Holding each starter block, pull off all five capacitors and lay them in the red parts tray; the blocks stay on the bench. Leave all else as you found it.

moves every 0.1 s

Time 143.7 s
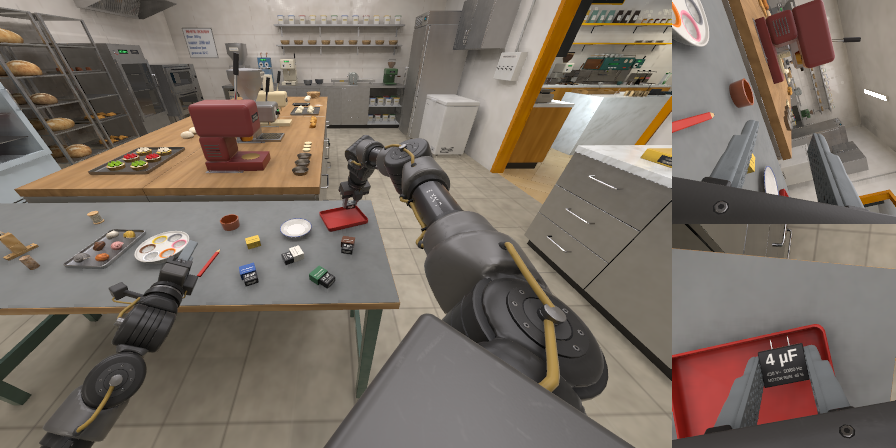C536 R514629458486592536594500535037e542552374 L403605365488500599550414506046e395619235

R501517499
R501512499
R500508499
hold
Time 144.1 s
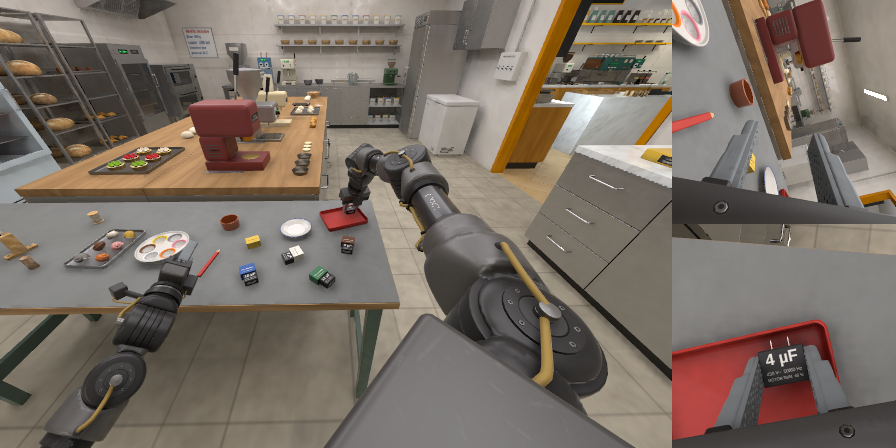C536 R514634458486592537594500535037e542555374 L403605365488500599550414506046e395619235

hold
hold
R500499500500500500510
R500499500500500500507
hold
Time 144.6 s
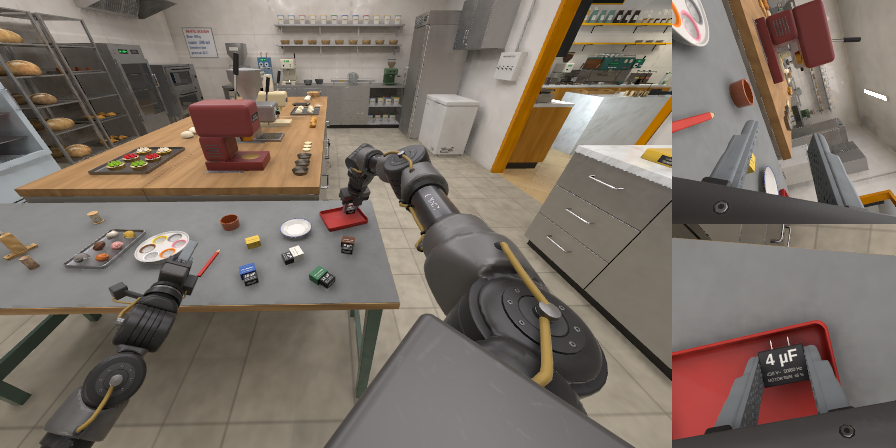C536 R514634458486592537594500535044e542555374 L403605365488500599550414506046e395619235

hold
hold
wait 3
R500488499
R498475498
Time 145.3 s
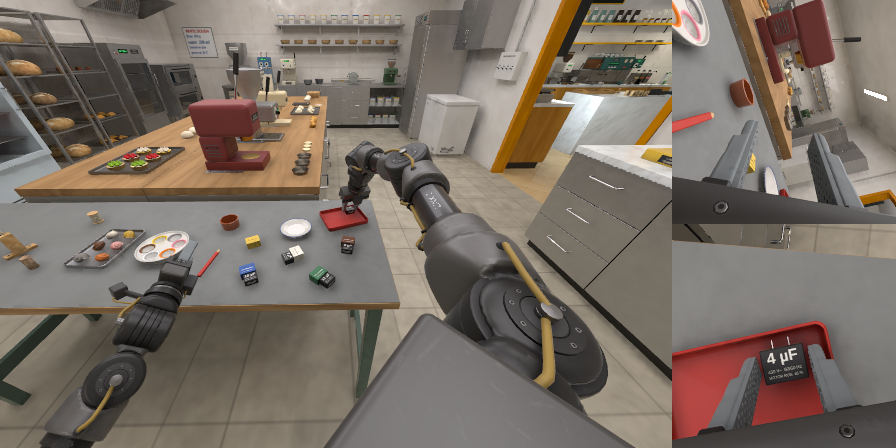C536 R514630458486592537594500535044e542554374 L403605365488500599550414506046e395619235

R491464490
R482461480499499499500
R471473468498499499500
R461490459498499499523
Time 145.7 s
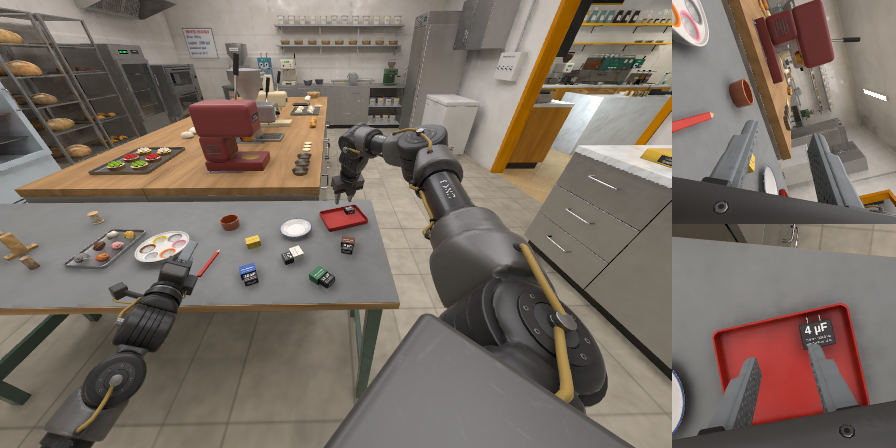C536 R505618448487593535593500536044e546544373 L403605365488500599550414506046e395619235

R457500456498499499500
R457502455497499499500
R457503454497499499500
R457504454497498499500
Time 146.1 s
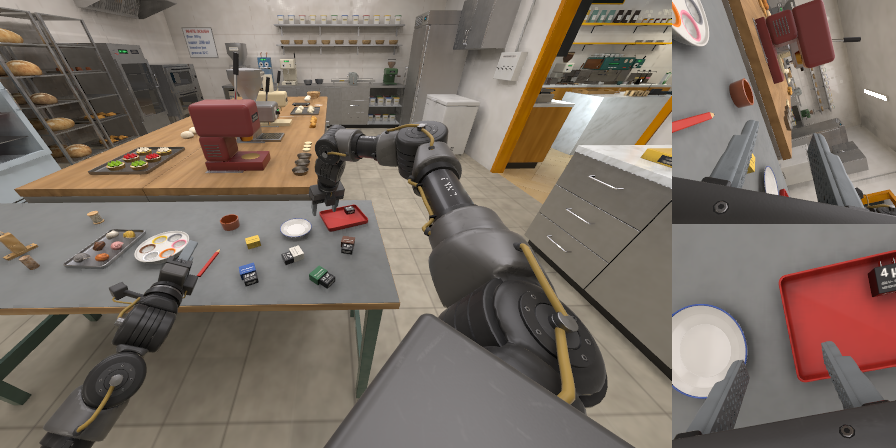C536 R486619429488594532593500537067e545542373 L403605365488500599550414506046e395619235

R456504454
R457503455498499499500
R458503455497499499500
R457503455
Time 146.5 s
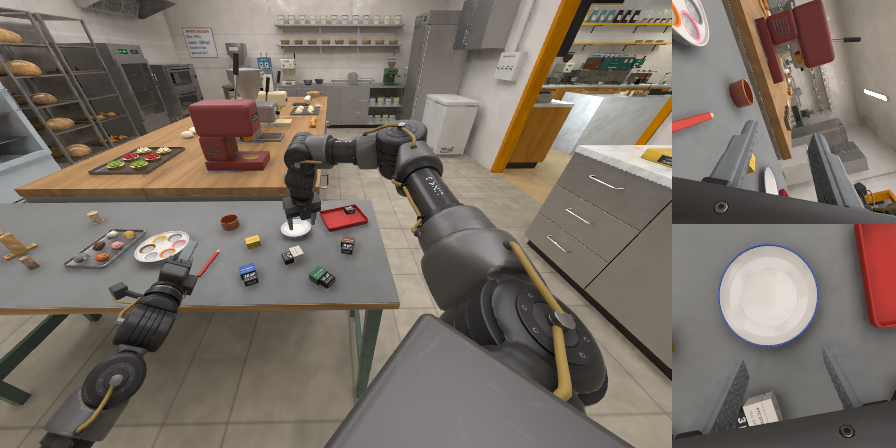C536 R470620412488595530592499539067e534541372 L403605365488500599550414506046e395619235

R457503455498499499500e464495494
R457503455498498499500e460494492
R457502455497498499500e458488488
R458502455e456490486
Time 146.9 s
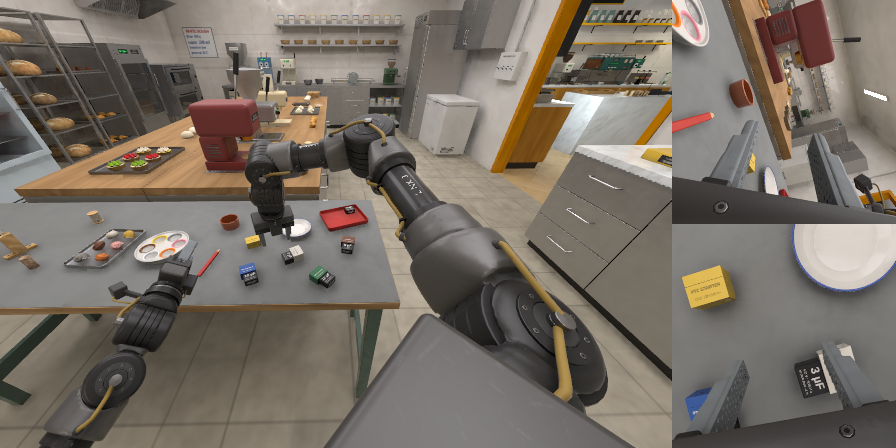C536 R449621391489596526591500541067e517538369 L403604365488500599550414506046e395618235

R459502456498499500500
R461503458498499499500e459497483
R468502467498499499500e466493483
R477501476e477494487
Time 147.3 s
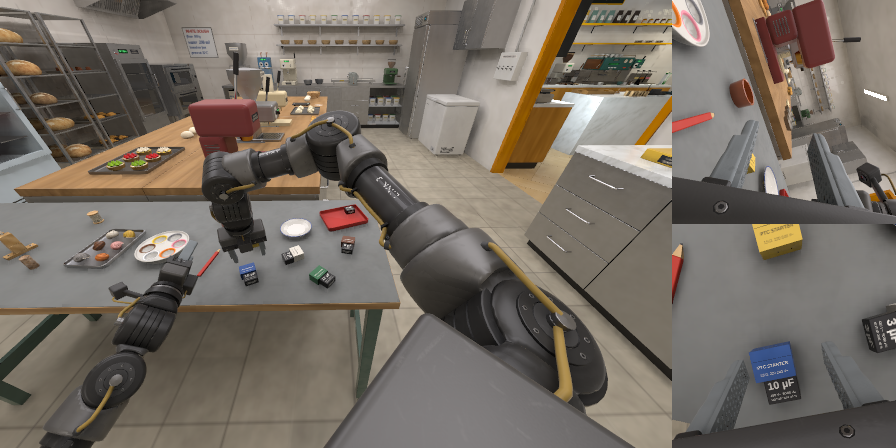C536 R435622376489596524591499542067e500536362 L403605365488500599550414506046e396619235

R489500488e489496493
Re497499498
hold
hold
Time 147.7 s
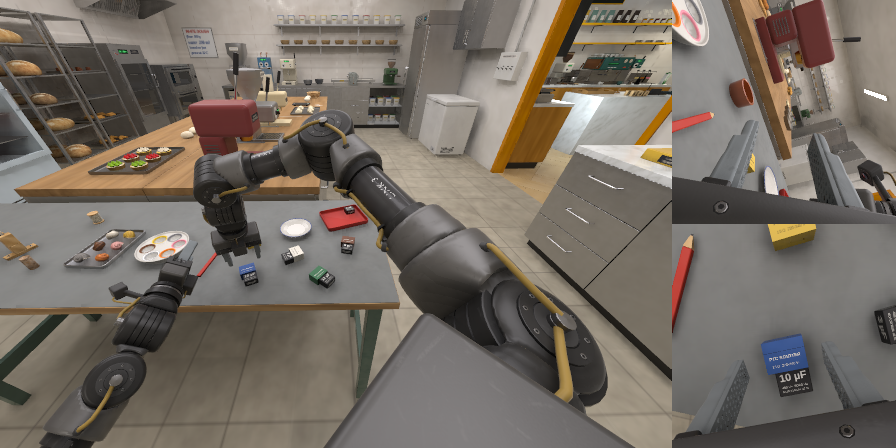C536 R432622373489597524591500542067e497535360 L403605365488500599550414506046e395619235

R500509500
R500518499
R500523499
R499523500500501500500
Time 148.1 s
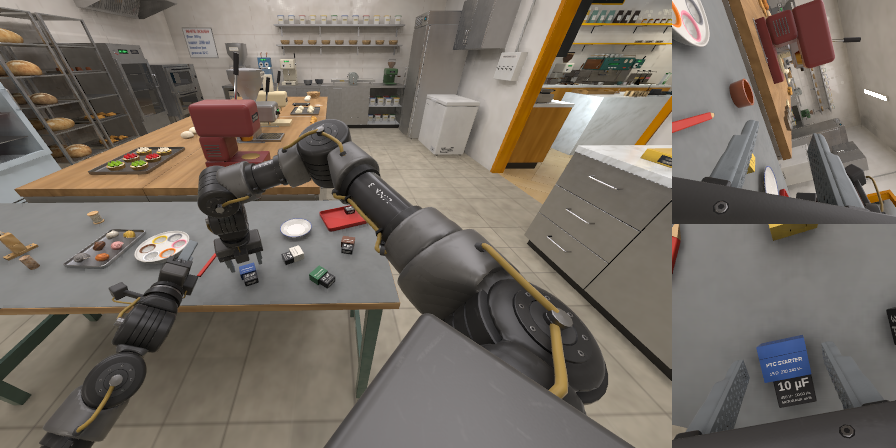C536 R432630373490597524591499542067e496540361 L403605365488500599550414506046e395619235

R500520500
R500514500
R500507500
hold
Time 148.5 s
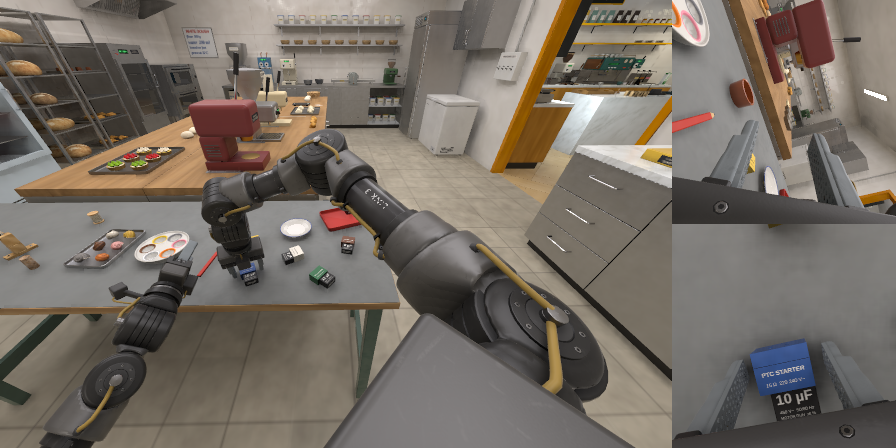C536 R432635373490597524591500541067e495544361 L403605365488500599550414506046e395619235

hold
R500500499500500500460
R500500499500500500460
R500500500500500500460
R500500500500500500460
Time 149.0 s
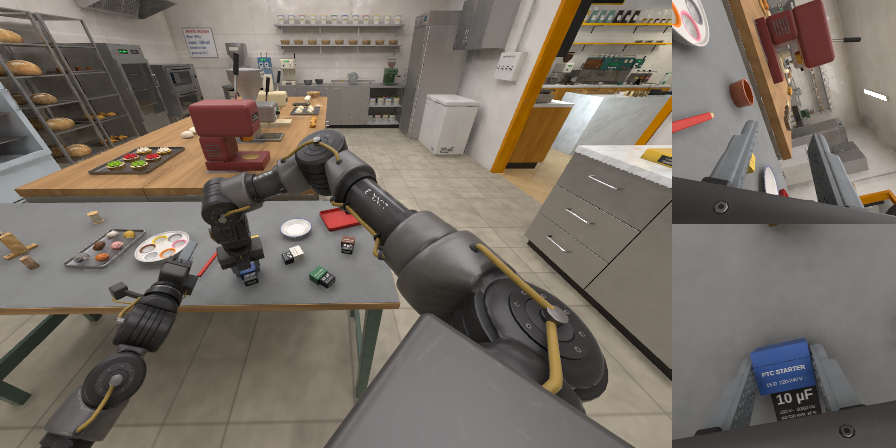C536 R432635373490597524591500541045e495544361 L403605365488500599550414506046e395619235

R500500500500500500490
R500499500500500500490
R500499500500500500490
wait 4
R500489499
R499475500500500502500
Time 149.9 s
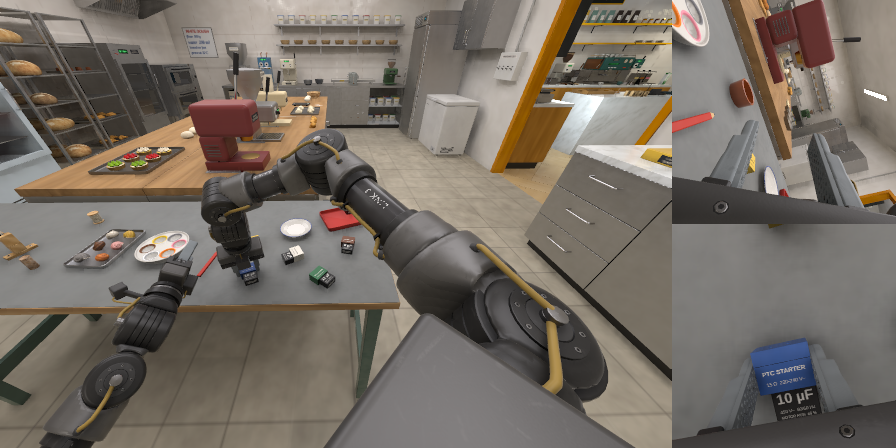C536 R432634373490597524591500541044e495543361 L403605365488500599550414506046e396619235

R492460503498504507500
R482453507496508513500
R467457514494511518500
R454465520494512520500e503497500
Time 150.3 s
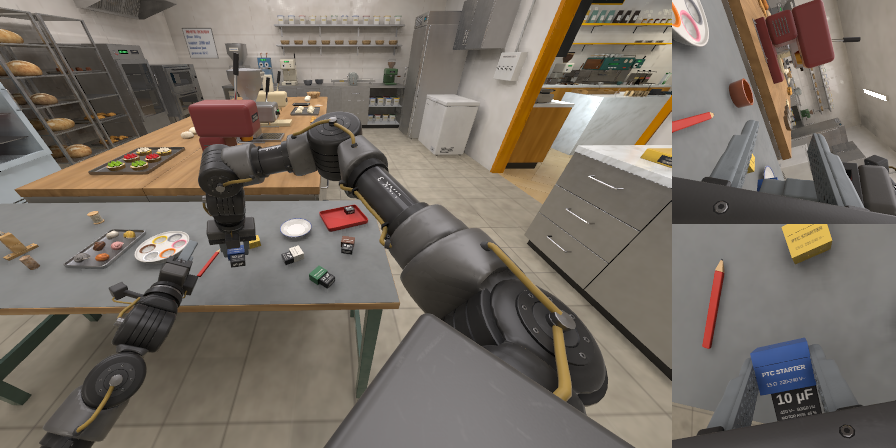C536 R424616376475595521593518531044e500536363 L403605365488500599550414506046e395619235

R446474522494512521500e492503497
R445478518495512521500
R459484498496510517500
R476490478498506512500
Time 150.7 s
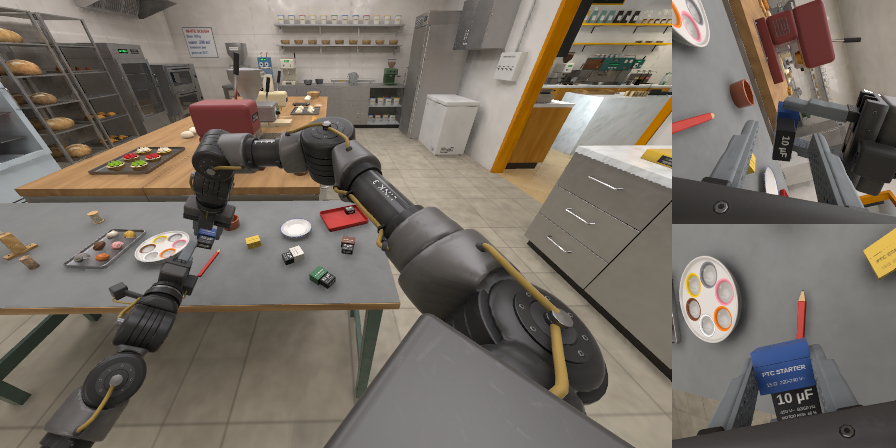C536 R404607382454586519589545513044e497538361 L403605365488500599550414506046e396619235

R490495473499503507500
R499498478
R501500488
hold
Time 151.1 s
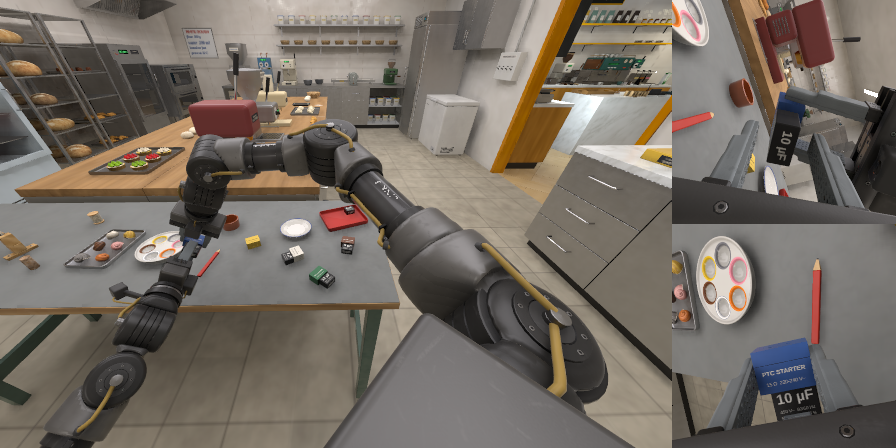C536 R401605373449583520586550510044e497539362 L403605365488500599550414506046e395619235

hold
hold
L500500500500500500460
L500500500500500500460
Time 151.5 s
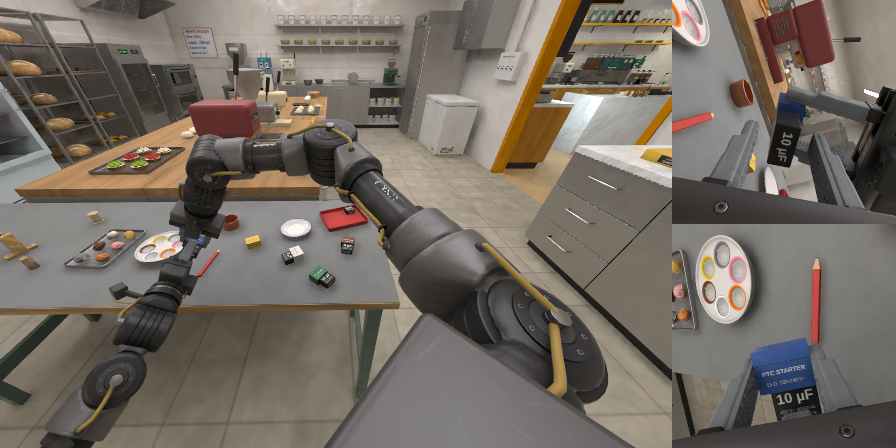C536 R401605373449584520586550510044e497539362 L403605365488500599550414506042e396619235

L500500500500500500460
L500499500500500500466
hold
hold
L501499499
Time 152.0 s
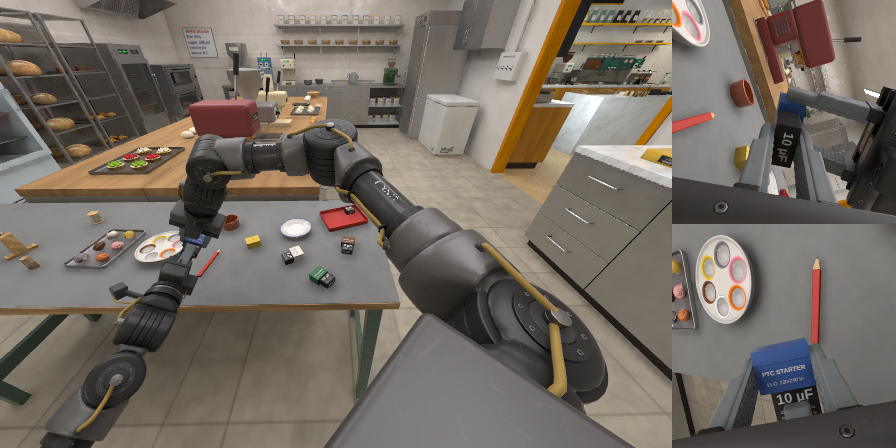C536 R401605373449584520586550510044e497539362 L403605365488501599550414506019e396619235

L501500497
L501500495
L501499492
L502499488
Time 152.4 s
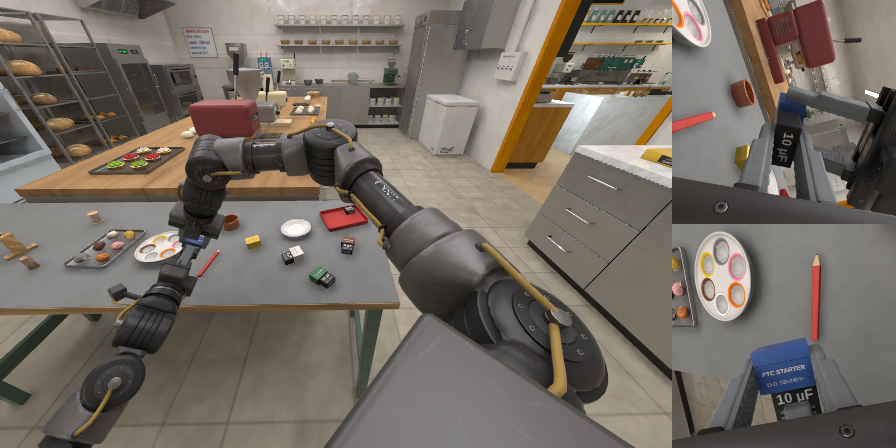C536 R401605372449584519586550510044e497539362 L403605364488501599550414507019e395619234

L503499485
L503500484
L503500484
L502501488
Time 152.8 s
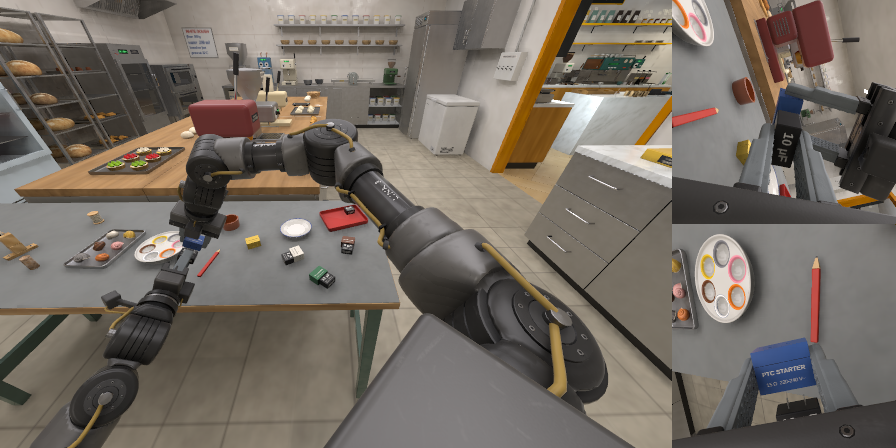C536 R401605373449584520586550510044e497539362 L404605358488501599550414506019e394621230

hold
L500500499
hold
hold
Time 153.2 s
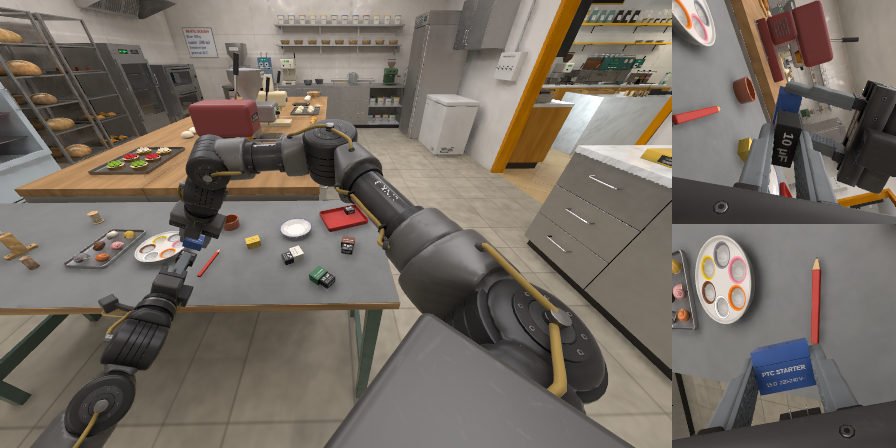C536 R401605373449584520586550510044e497539362 L404605357488500599550414506019e393621229

R503501509501499499500
R510504516501498496500
R527510510502494490500
R544516500505490483500
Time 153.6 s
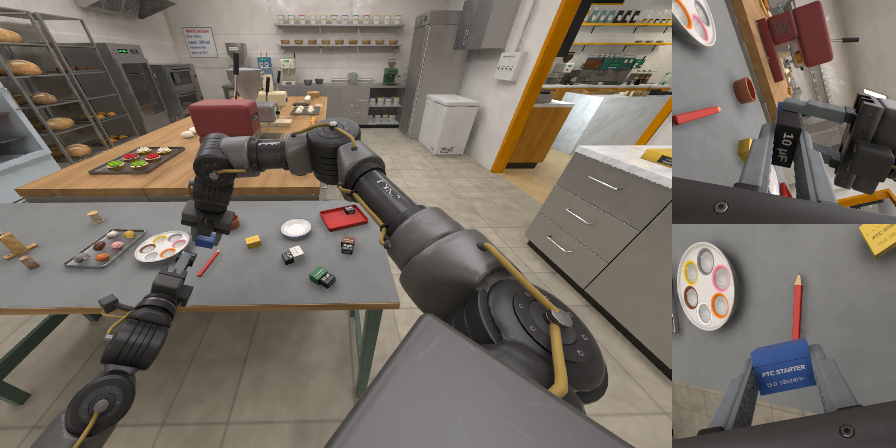C536 R409609377456588519590541517044e499539362 L404605357488500599550414506019e394621229

R553522492506488479500
R553527489506488478500e503492499
R544536491506487478500
R532543495506488479500
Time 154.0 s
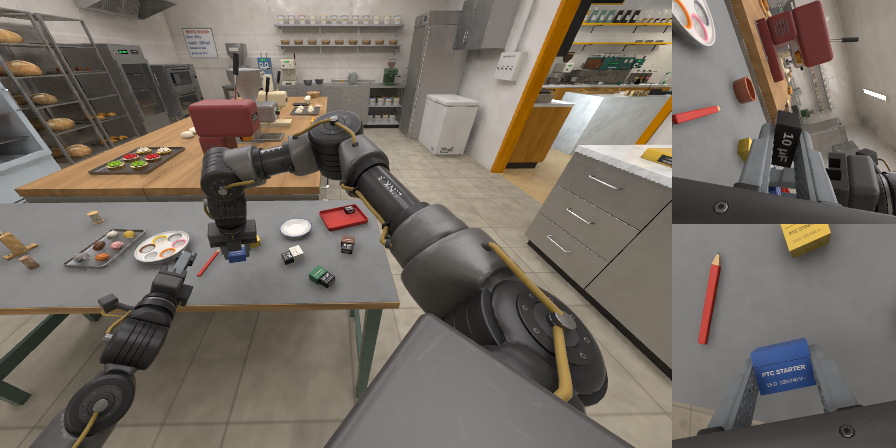C536 R429621374481596522593510537044e500536363 L404604357488500599550414506019e393621229

R517542497504492486500
R506532499502497494500
R502521499
R501513500500500500500
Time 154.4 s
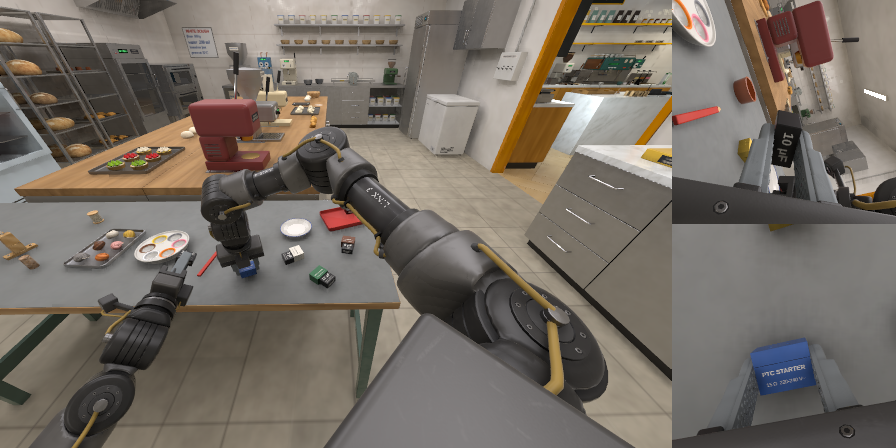C536 R432634373489596524591500541044e495543361 L404605357488500599550414506019e393621229

hold
hold
R500500499
R500500499500500500523
hold
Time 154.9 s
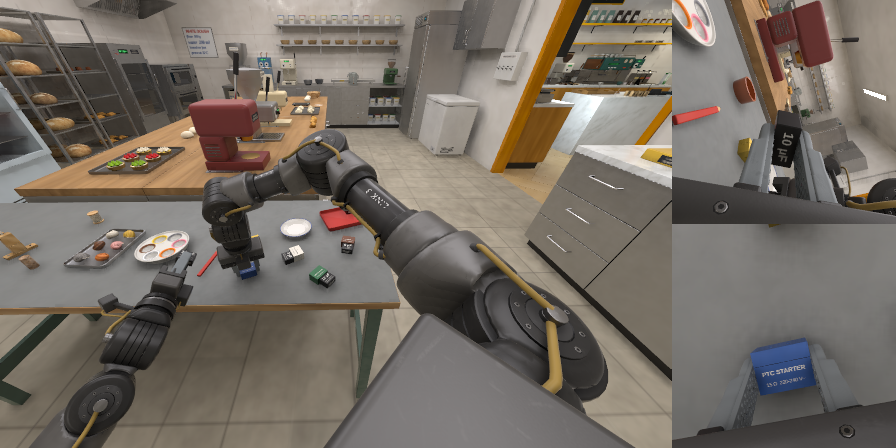C536 R432635373489597524591500541044e495544361 L404604357488500599550414506019e393621229

hold
hold
hold
hold
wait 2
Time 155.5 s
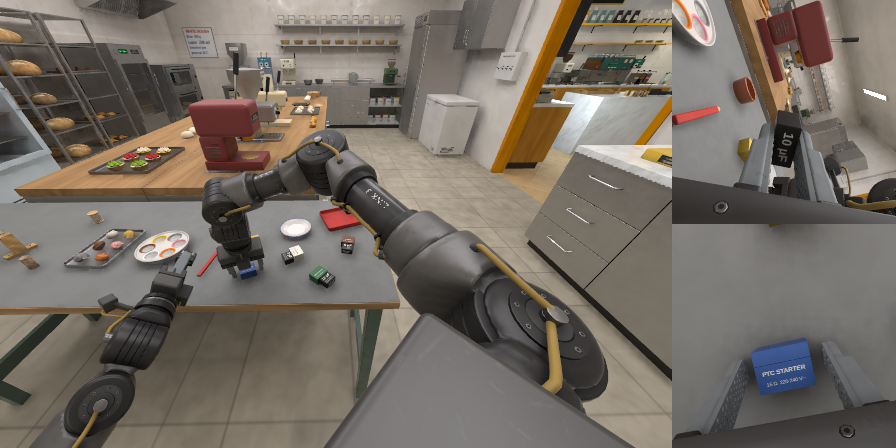C536 R432635373489597524591500541067e495544361 L404605357488500599550414506019e393621229

R500487500
R498473500500501501500
R489458502500505508500
R478451504500509515500
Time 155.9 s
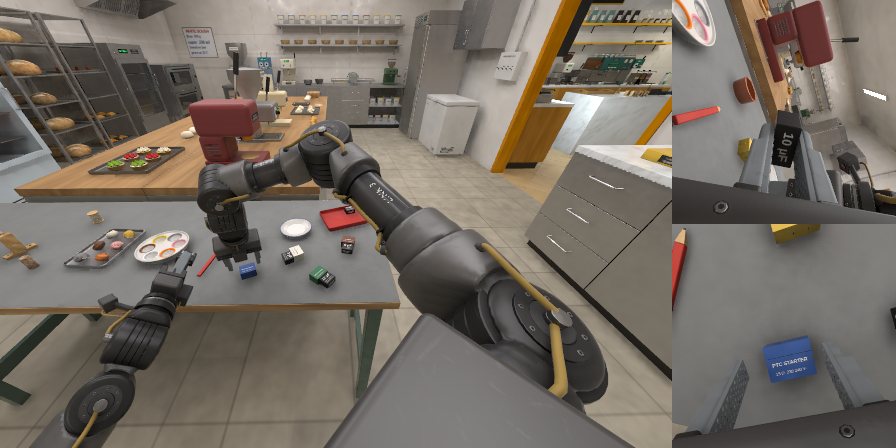C536 R431627373488596524592502540067e497539361 L404605357488500599550414506019e393621229

R461454508499511519500e507483499
R448464510499512521500e494493495
R444474498499513522500e488501494
R450480483500513521500
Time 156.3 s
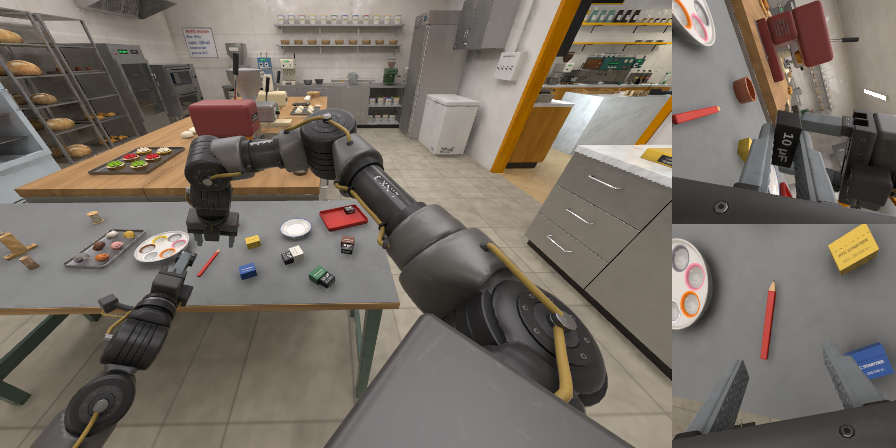C536 R411609375462588528592533521067e496535360 L404605357488500599550414506019e393621229

R470487467500510518500
R491494458500507514500
R502498464500504508500
R503500475
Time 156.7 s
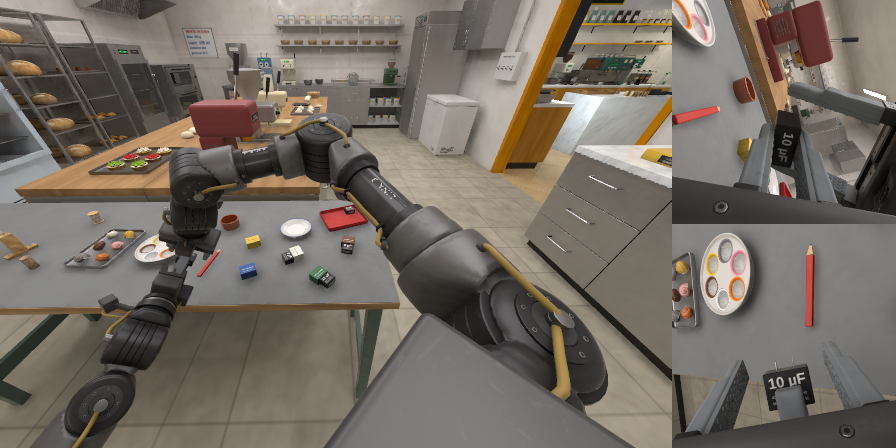C536 R403605361449579533586551511067e494536359 L404605357489500599550414506019e393621229

R501501487
R500501496500500500460
R500500500500500500460
R501500500500500500460
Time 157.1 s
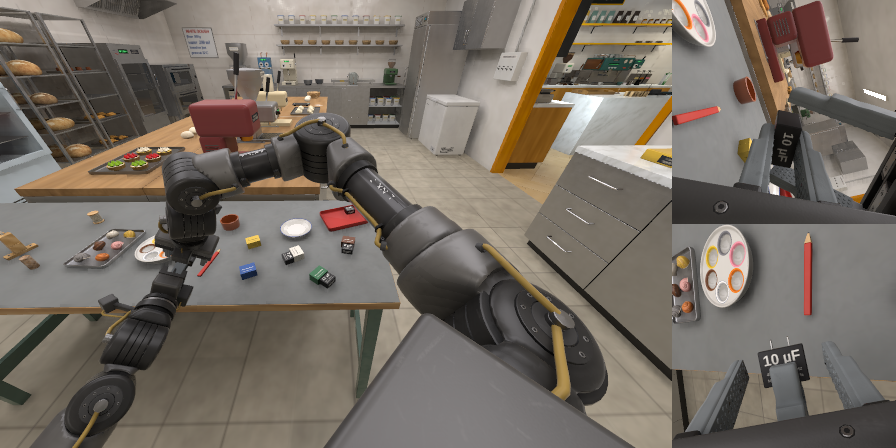C536 R404605358449579533585551511063e494536359 L404605357488500599550414506019e393621229

R500500500500500500460
R500500500500500500460
R500500500500500500462
hold
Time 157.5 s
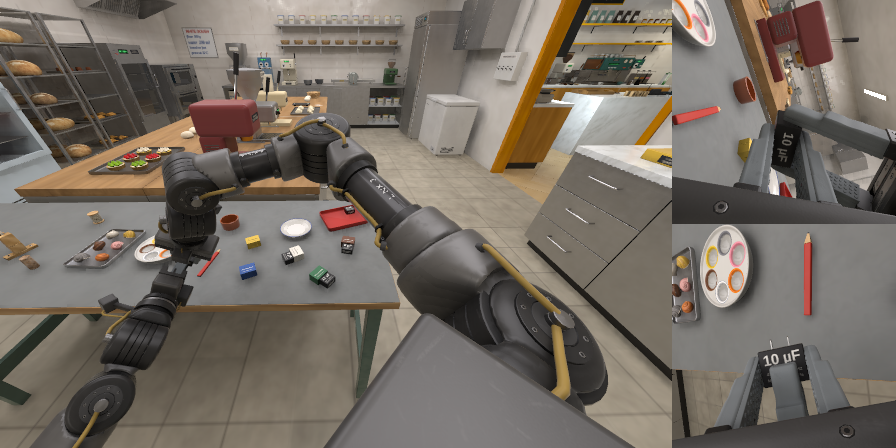C536 R404605358449579533585551511037e494536359 L404605357488500599550414506019e393621229

hold
L500500500501500500527
hold
L500500499
hold
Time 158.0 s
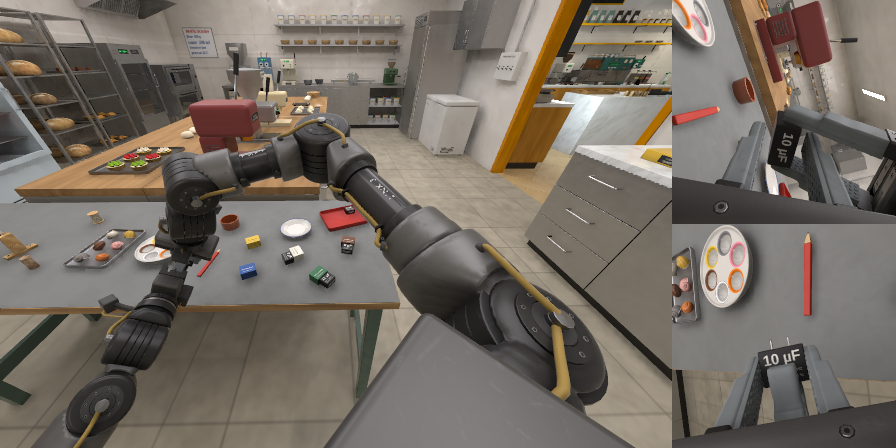C536 R404605358449579533585551511037e494536359 L404605357488500599550414506042e394622229

hold
hold
R499500506
R498500518
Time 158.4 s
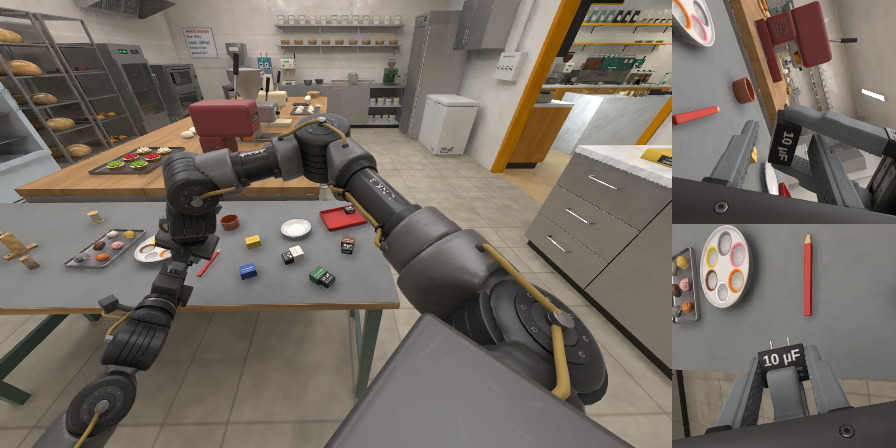C536 R404605359449579533585551511037e494536359 L404605357488500599550414505046e394622229

R502500533500499498500
R511502547501498496500e516500509
R524504552501497495500
R538505549502497494500
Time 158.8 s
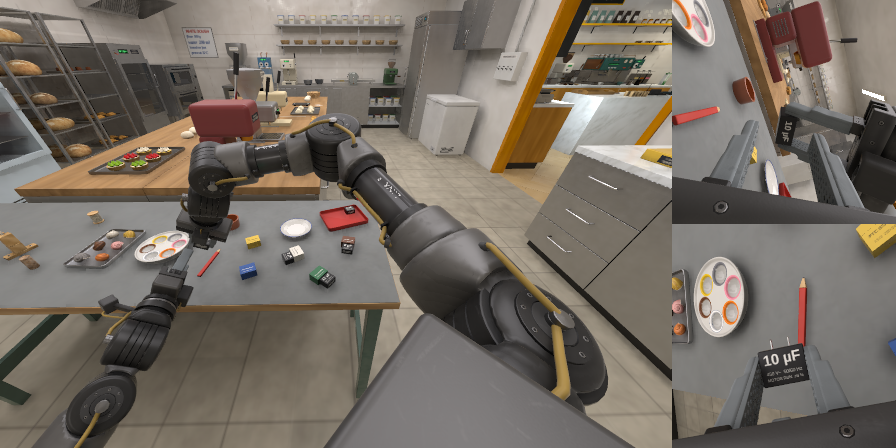C536 R409606376452581533588546513037e501537363 L404605357488500599550413505046e394622229

R547505544502497493500 L500499504
R550505542502497492500 L499499511
R550506541502497492500e535497510 L498499516
R550507542502497492500 L498500517
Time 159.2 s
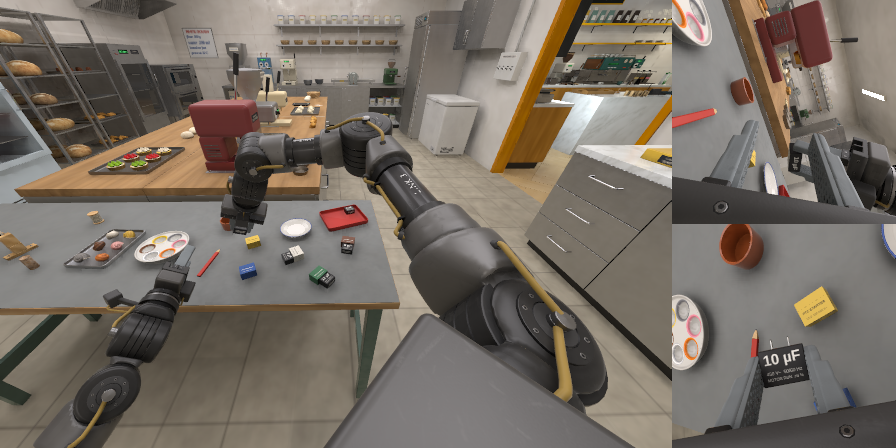C536 R429609395459585533591536519037e517537369 L404605361488499599550414505046e394620232

R550506542502496492500 L498500513
R550505542502496492500 L500500506
R550506542502497492500 L500499501
R550506541502497492500
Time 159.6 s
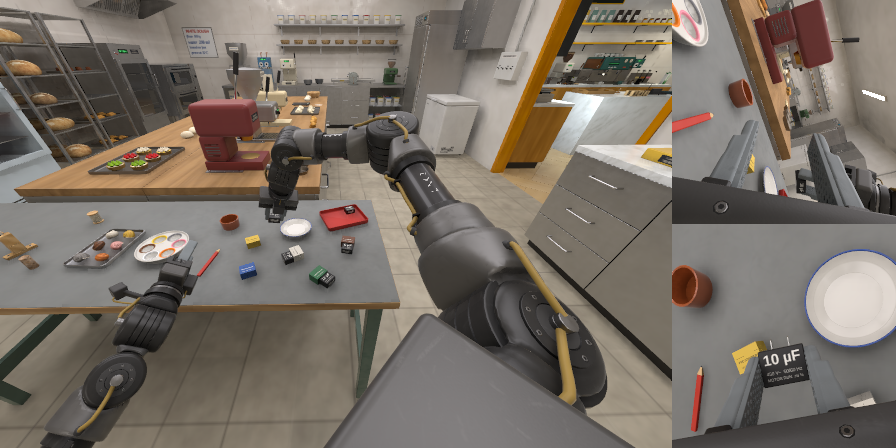C536 R450611413468589533594525525037e530538371 L403604365488500599550414505046e395619235

R550506541502497492500e522501502
R549506541503497493500e518498501
R549506542503497493500e514501501
R550506542502497492500e510505501
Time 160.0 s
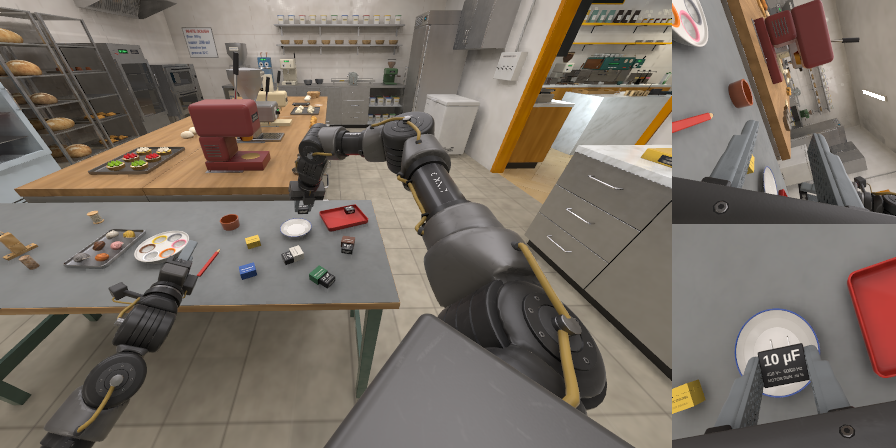C536 R472614431476591535594514530037e538538372 L403604365488500599550414505046e396619235

R549509542502497492500e504506501
R546513541502497492500e499510501
R538515535502497494500e495517503
R527515526502498495500e494518502
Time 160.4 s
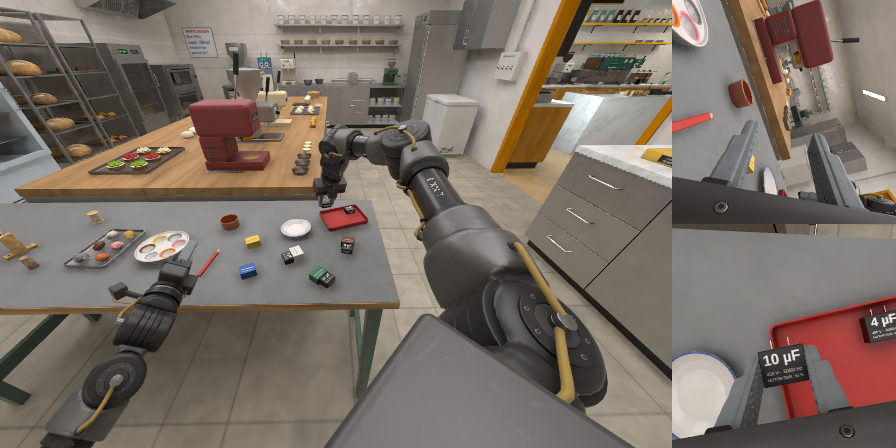C536 R491619447484592535594503535037e538543373 L403605365488500599550414505046e396619235

R517512516e493514502 Le497498500
R506505506
hold
L500500499
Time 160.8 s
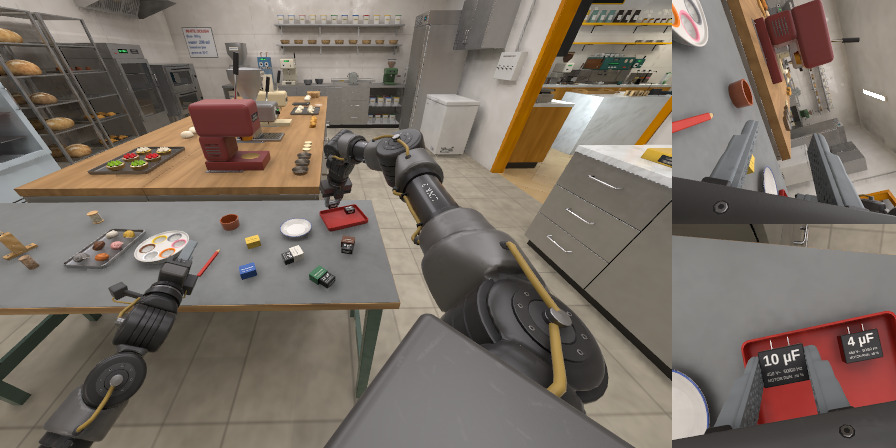C536 R496622452486592537593500536037e536547373 L403604365488500599550414505046e395618235

hold
hold
R500510500
R501519500
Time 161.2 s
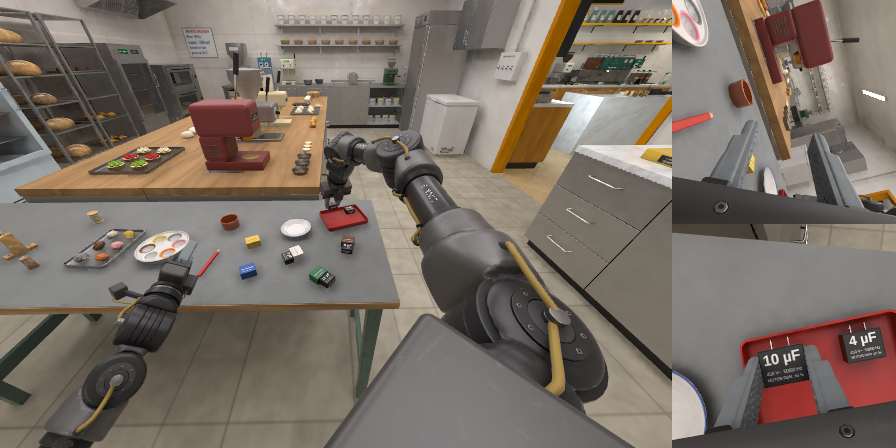C536 R496625452486592536593500536037e536547374 L403604365488500599550414505046e395618235

R501521499
R501518499
R500514499
R500511499
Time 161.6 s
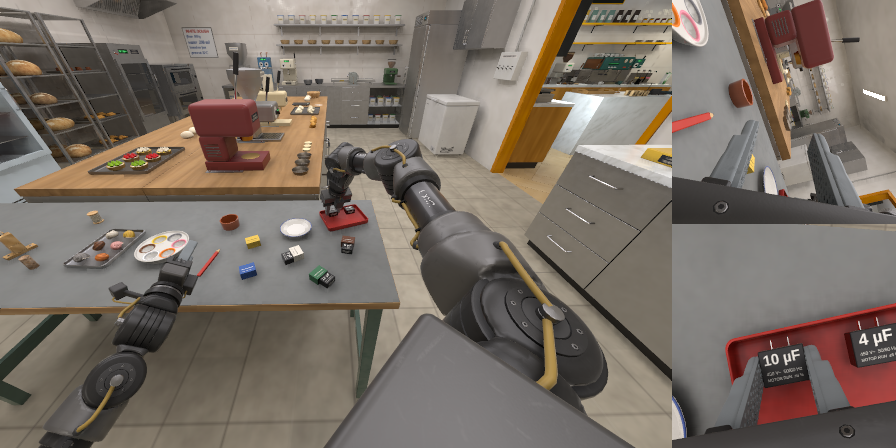C536 R496633451486592536593500536037e536552374 L403605365488500599550414505046e395618235

R500506500
hold
hold
R500499499500501500510
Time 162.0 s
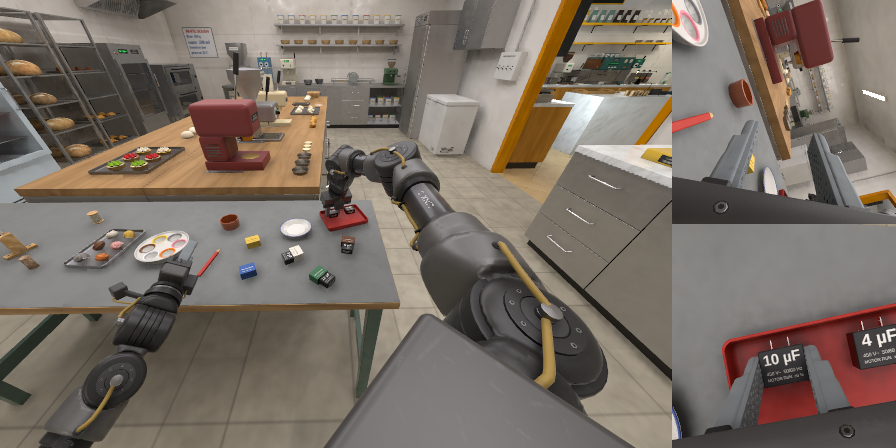C536 R496634451486592537593500536037e536553374 L403604365488500599550414505046e395618235

R500499499500501500507
hold
hold
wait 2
R500489500
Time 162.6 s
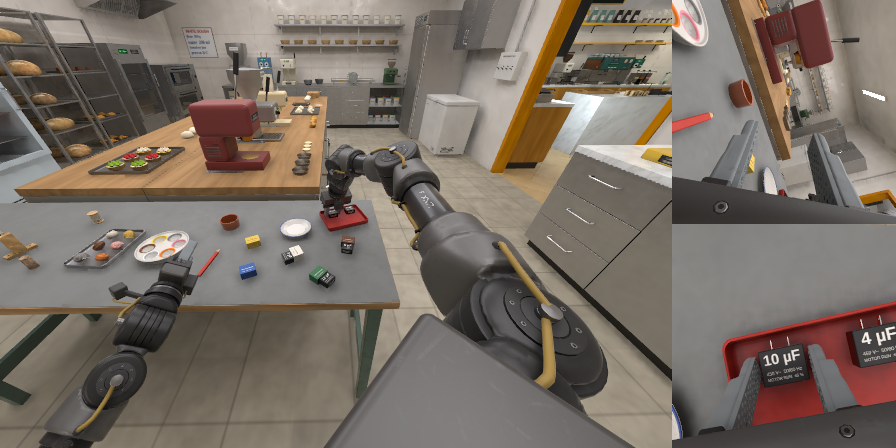C536 R496634451486592537594500535044e536553374 L403604365488500599550414505046e395618235

R499476498500501500500
R496465491499510500500
R492463481498520500500
R485474469497527500500
